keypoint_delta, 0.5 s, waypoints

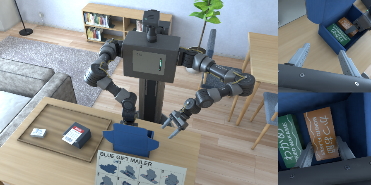R -53 1203 849, -4 98 -20, -98 0 21, 53. L 175 1082 815, -64 70 -32, -45 0 89, 70. Base. Camera 1227, 1 69 73, 100 -1 0

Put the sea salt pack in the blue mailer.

R494425525518498484478498492 L500500500 B500500500
